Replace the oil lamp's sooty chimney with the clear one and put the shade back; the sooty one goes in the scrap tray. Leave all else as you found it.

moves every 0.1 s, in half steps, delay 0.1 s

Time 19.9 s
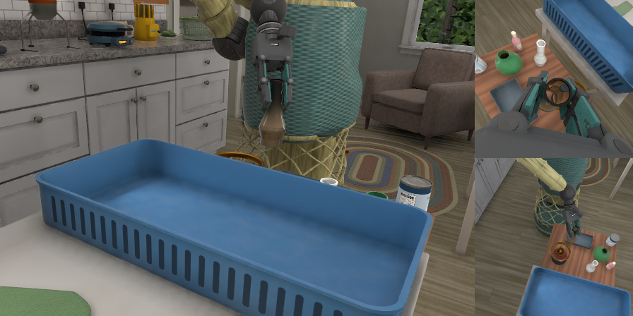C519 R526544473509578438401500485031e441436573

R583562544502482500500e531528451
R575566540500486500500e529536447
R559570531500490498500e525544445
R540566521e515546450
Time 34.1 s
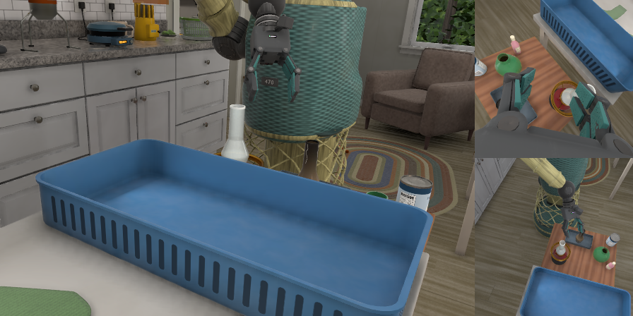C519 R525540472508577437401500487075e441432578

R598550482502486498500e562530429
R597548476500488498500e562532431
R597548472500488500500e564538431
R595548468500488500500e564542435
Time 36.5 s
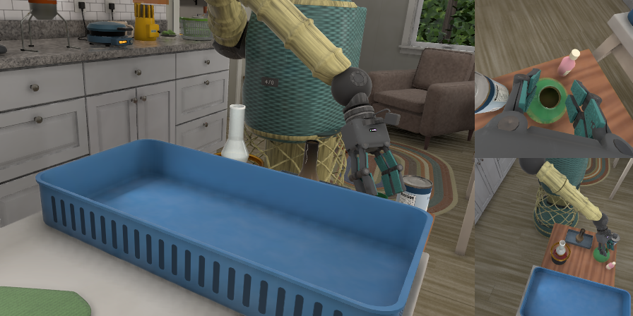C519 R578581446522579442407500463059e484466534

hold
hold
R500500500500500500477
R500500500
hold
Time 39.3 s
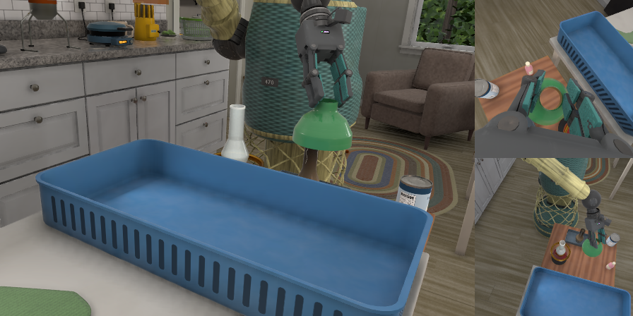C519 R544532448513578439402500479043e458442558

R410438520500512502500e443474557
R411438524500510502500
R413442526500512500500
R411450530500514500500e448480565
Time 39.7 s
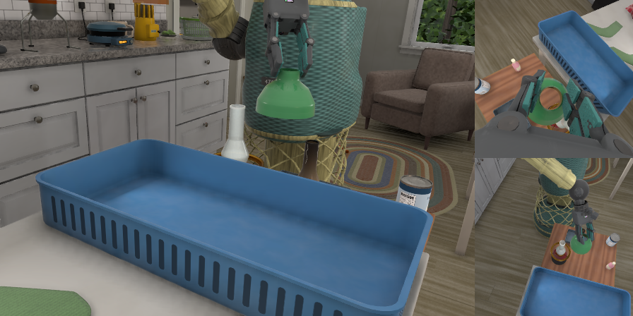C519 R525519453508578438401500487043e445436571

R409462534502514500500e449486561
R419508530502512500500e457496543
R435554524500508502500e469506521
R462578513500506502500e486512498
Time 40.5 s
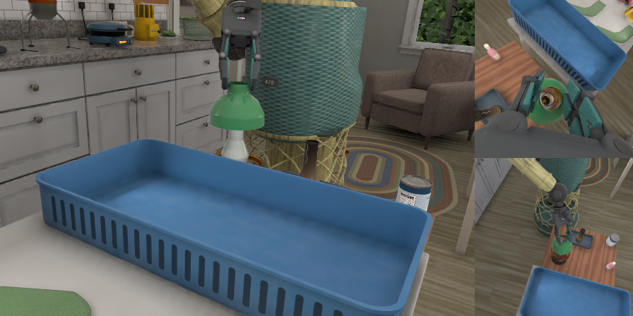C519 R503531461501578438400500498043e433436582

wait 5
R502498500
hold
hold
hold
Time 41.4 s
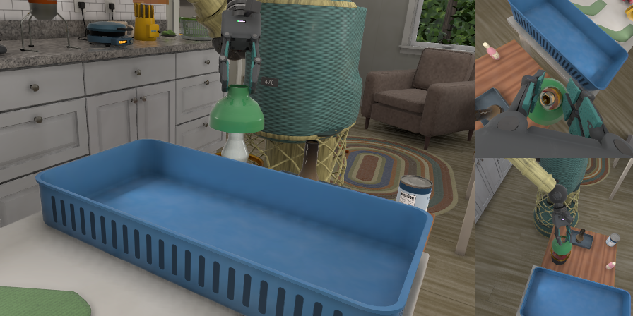C519 R503531461501578438400500498043e433436581

R500506500
R500514500
R500528498
R500540498
R500550500e499518478
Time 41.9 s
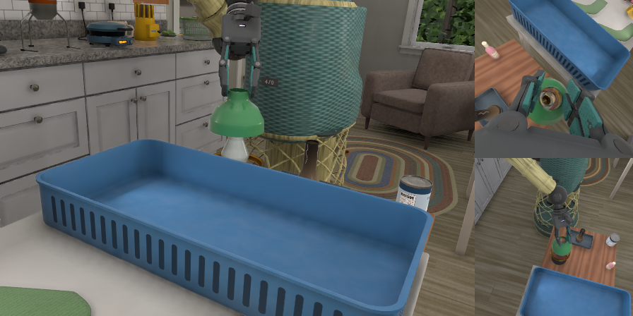C519 R503534461501578438400500498043e434437580

R502552502e497522476
R500550502
R500544500
R500532500
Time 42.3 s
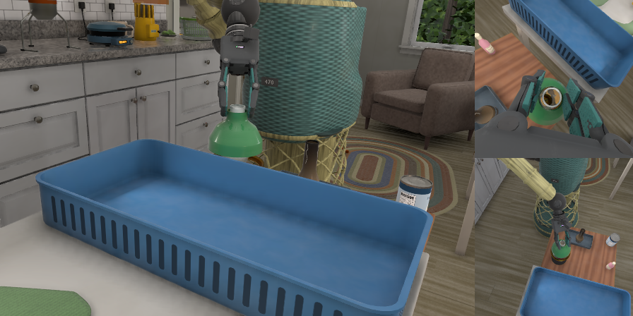C519 R503545461501578438400500498043e434440575

R500520500
R500508502
hold
hold
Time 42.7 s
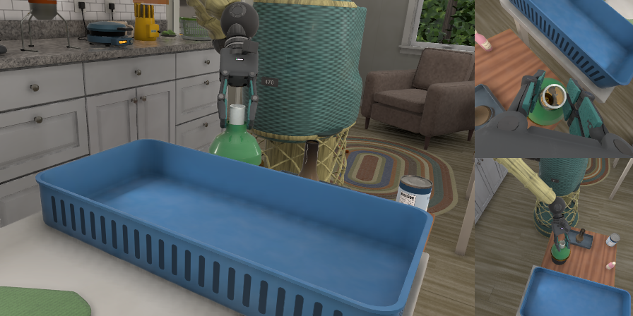C519 R503551461501578438400500498043e434442573

hold
R502500500
R502502498
R500504498
R500508500
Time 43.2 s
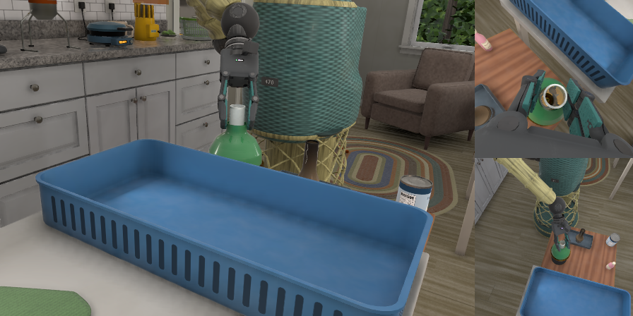C519 R504551461501578438400500498043e434442572

R500508502
R500510500
R500510500
R500510500e494510494
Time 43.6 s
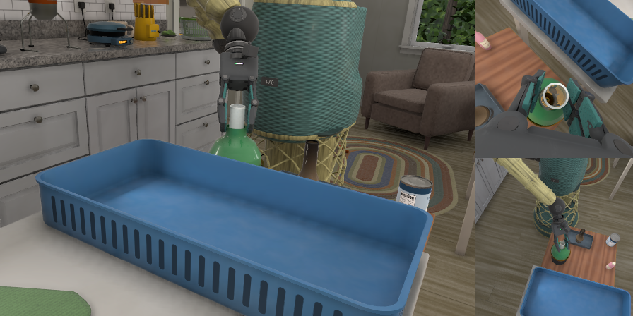C519 R503553461501578438400500498043e434443572

R502508502
R500498500
hold
hold
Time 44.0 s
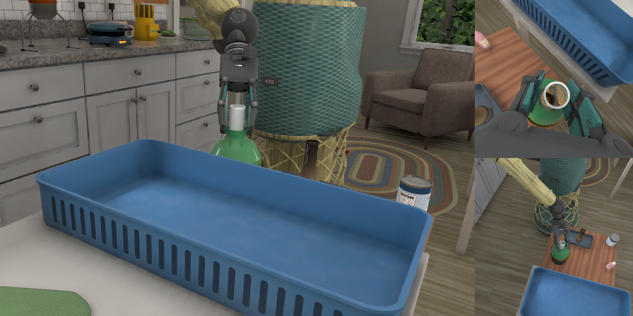C519 R503553461501578438400500498043e434444571

hold
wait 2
R500500502500500500519
hold
R502500500
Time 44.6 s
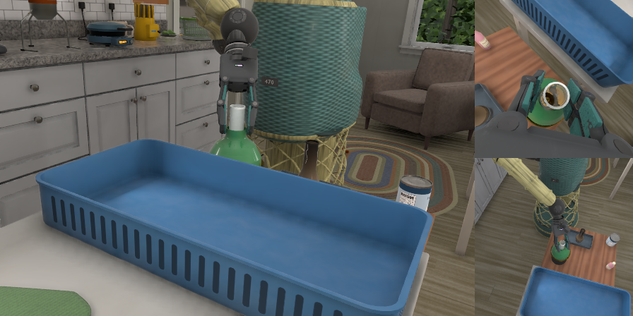C519 R503554461501578438400500498051e434444571

hold
R500498500500500500505
R500490504
R500478512500500500512
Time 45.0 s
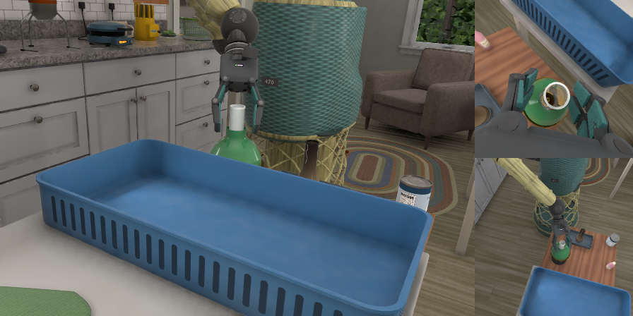C519 R503553461501578438400500498067e434444571

R499458524
R499438536
R499424554e486454568
R498422568e480456578
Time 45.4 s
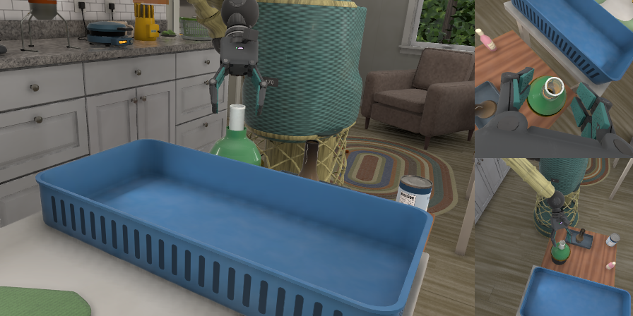C519 R503543467501578438400500498079e433438578

R496428570e480460578
R499438562e484468570
R499456544
R499474528
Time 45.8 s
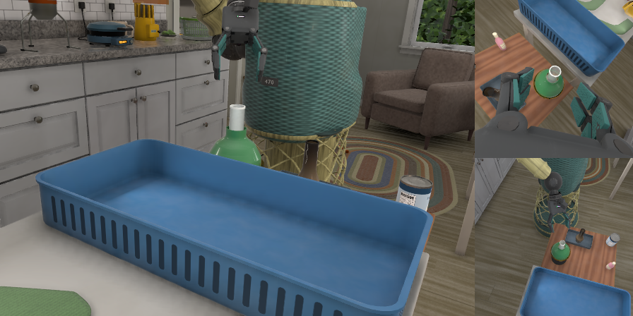C519 R503528481501578437400500498079e430429594

R500488512
hold
hold
hold
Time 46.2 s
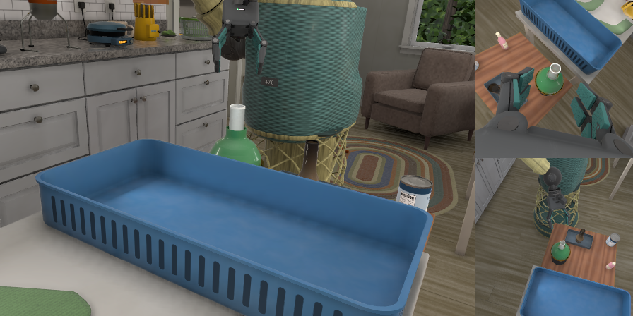C519 R503526484501578438400500498079e429428598

hold
hold
hold
hold
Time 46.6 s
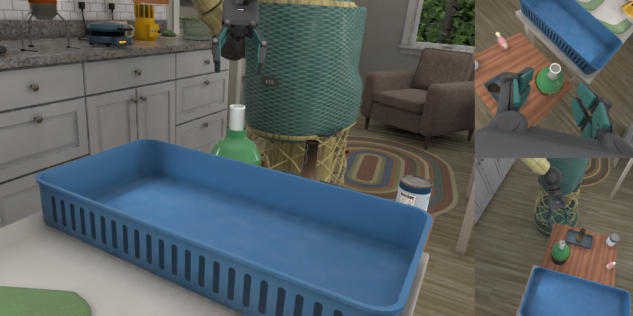C519 R503526484501578438400500498079e429428598

hold
hold
hold
hold
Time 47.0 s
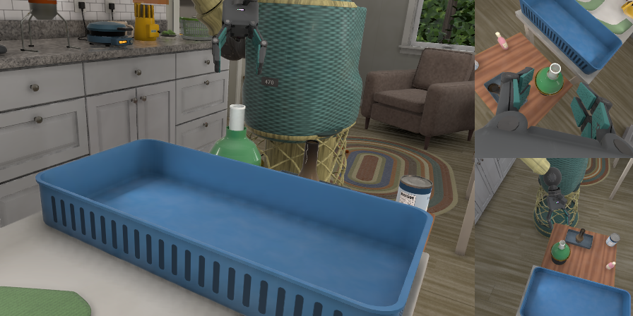C519 R503526484501578438400500498079e429428598

done
